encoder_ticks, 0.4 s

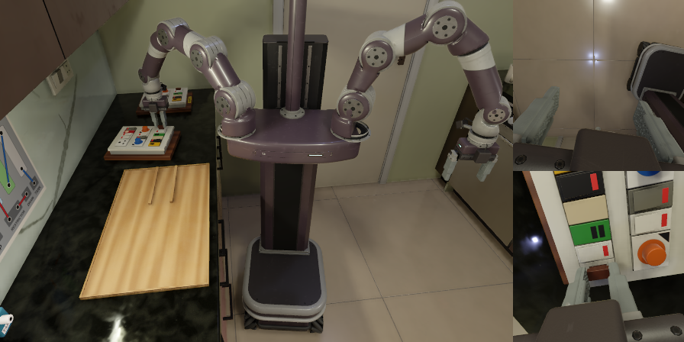R joints 126 40 25 74 -1 42 -128, -215 -560 79, 0 1 -100, 5 -100 -1, 26. L joints 70 13 33 99 0 35 -70, 179 526 137, 0 0 -100, 0 -100 0, 94. Torso joints 762. Base. Camera 1007 -50 770, -79 -6 -61, -6 100 -2
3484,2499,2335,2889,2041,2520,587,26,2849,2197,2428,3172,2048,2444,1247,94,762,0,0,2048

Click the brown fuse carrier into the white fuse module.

3484,2524,2340,2877,2040,2505,588,0,2849,2192,2428,3175,2048,2444,1247,94,761,0,0,2048
